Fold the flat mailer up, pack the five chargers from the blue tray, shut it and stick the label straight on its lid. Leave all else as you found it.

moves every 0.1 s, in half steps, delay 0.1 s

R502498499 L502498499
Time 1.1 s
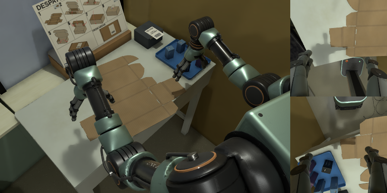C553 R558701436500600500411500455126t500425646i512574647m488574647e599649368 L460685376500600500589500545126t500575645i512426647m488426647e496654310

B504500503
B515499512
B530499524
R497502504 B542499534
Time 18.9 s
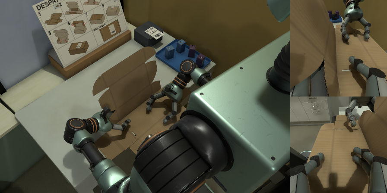C553 R522726396444559442428499569074t500454645i512545646m488545646e602680367 L485722391567547557559513420049t500534645i512469646m488467646e494678297

L504504498525522521500i500503500
L504504498525522521500
L504504498525522521500i500502500
L502504499525522521500i500501500
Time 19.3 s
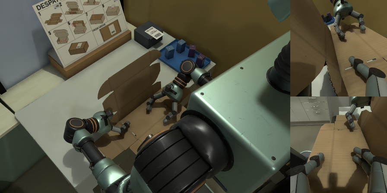C553 R522726396444559442428499569074t500454645i512545646m488545647e602680367 L485723391569547555543536417049t500534645i512470646m488467646e494678298

L502504499525522521500
Rm500506500 L502504499525522521500i500500501
L502504499523518517500
L503502501512510510500i500500501
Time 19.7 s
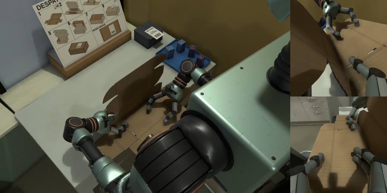C553 R522726396444559442428499569074t500454645i512545646m488545647e602680367 L485723390570547554524555420049t500534645i512468647m488467646e493677300

Li500500501
Rm500506501 Lt500501501i500499500
hold
Li500500499
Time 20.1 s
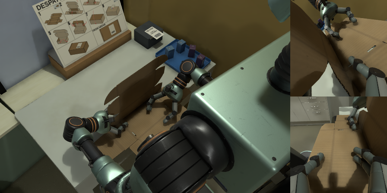C553 R522726396444559442428499569074t500454645i512545646m488545646e602680367 L485723391570547553522556420049t500533645i512467647m488467646e493677300

hold
L501504502
L502514508501504502500t500502501
R500508491498500496500t500504500i500496500m500499501 L503524514503508501500t500503501
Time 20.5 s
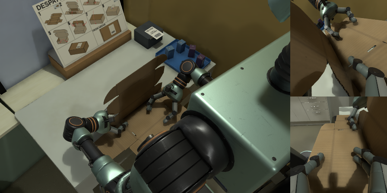C553 R522726396444559442428499569074t500454645i512545646m488546647e602680367 L485724391571547552521557420047t500531645i512467646m488467646e492677301

R494498471503500505500t500507500i500494500m500495500 L503524514t500505501
R488486447508500516500t500518498i500486499m500485499 Lt500508502
R493480440515500524500t500528494i500479497m500475496 Lt500512502
R505484450516500526500t500497500i500502500m500499500 Lt500513502
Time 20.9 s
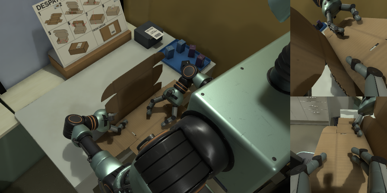C553 R521724387438557447429487569046t500470644i512533646m488534646e604681356 L485725393573546550520557420043t500526644i512466646m488467646e491676305

R517494459516500526500 Lt500515502
R524502465516500526500 Lt500516503
R528506467518500525500 Lt500517503
R526510468518500525500 Lt500518503i500502500
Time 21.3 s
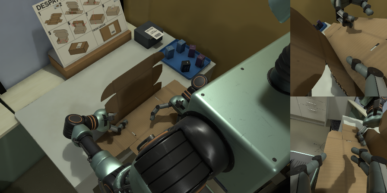C553 R525723380428551453433466566064t500459645i512540646m488540647e613679344 L485724393573546551520557420044t500528644i512467646m488467646e491676305

R517528480515500524500 Lt500520503
R505544497510500519500m500501500 Lt500521502
R485534519506500511500 Lt500521502
R471508531t500505500i500496500m500496500 Lt500522502
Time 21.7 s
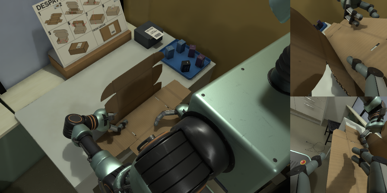C553 R526730378421544457439452563065t500458645i512541646m488540647e617679343 L485724393573546551519557420045t500529644i512468646m488467646e491676305

R477478526t500512500i500488500m500488500 Lt500523502
R492458511t500512500 Lt500523502
R497450506t500498500i500488500m500488500 Lt500524502i500500501
R493454508499500498500i500488500m500488500 Lt500525502
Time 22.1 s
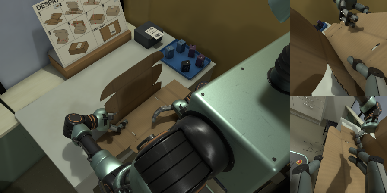C553 R523723382421544457439451562046t500467646i512530646m488530647e615679344 L485724393573546551520557420046t500530644i512468647m488467646e491676305

R490460515498500496500t500504499i500499500m500498499
R486464521t500521496i500494498m500493497
R481472528498502496500t500534490i500487494m500486494 Lt500525501i500500499
R478478532500502496500t500537485i500479492m500479492
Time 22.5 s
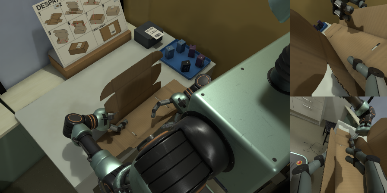C553 R520716385422546457438453563028t500476644i512521645m488520644e612680346 L485724393573546551520557420047t500531645i512467647m488467646e491676305

R477488534499502494500t500526488
R477496537499502494500t500519492i500484495m500484495 Lt500525501
R478504539496502493500t500507500i500492499m500492499
R479510538498502492500t500481511i500514508m500516508 Lt500526501
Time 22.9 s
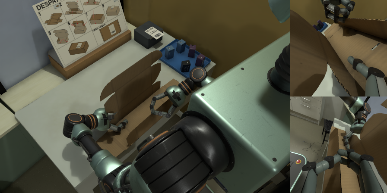C553 R516715392424549458437457564000t500497636i512504639m488507641e607681353 L485724394573546551520557420047t500531645i512467646m488467646e491676305

R481518537498502492500t500475511i500516507m500519507
R485526533498502492500t500473510m500520506 Li500499500
R492520520t500480505m500506501
R504508507503502496500t500487502i500505501m500501499
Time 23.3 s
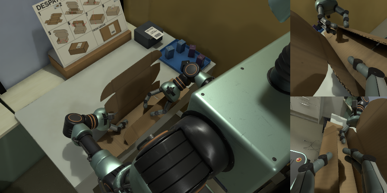C553 R513719398425551458436461566034t500471648i512519646m488525648e603681360 L485724394573546551520557420047t500531645i512467646m488467646e491676305

R535490502509506491500t500486499i500509500m500503498
R568478505514510484500t500490498i500508500
R590482512515512476500t500495498
R595498518516512474500t500504498 Li500501500
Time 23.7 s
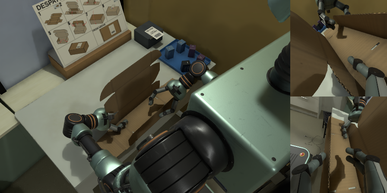C553 R524716400429562467436462566052t500458647i512527646m488527646e613681356 L485724394573546551520557420048t500531645i512466646m488467646e491676305

R595512527515512472500t500511499
R587518533516510474500t500511499
R553512524509506484500t500509499
R518504509 Lt500526500
